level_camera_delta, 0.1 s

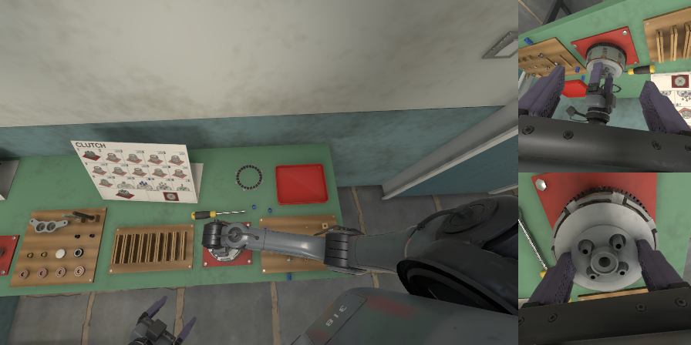R -131 922 76, 0 100 0, 6 0 -100, 78. L -234 765 -131, 29 83 47, -86 2 50, 94. Base. Head -39 69. Camera 1774, 0 93 36, 100 0 0

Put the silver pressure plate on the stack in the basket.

R500505500500500500490 L500500500 B500500500
